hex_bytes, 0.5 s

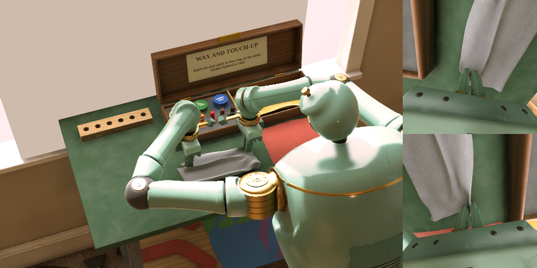R 127 1457 1355, 0 100 -2, -35 2 94, 8. L -64 1455 1290, 1 100 -3, 33 -3 -94, 7. Base. Camera 2272, -1 72 70, 100 2 0

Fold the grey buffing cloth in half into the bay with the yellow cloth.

7F77FB7147DD800801F967F780B71984F7EF805F3F800800800
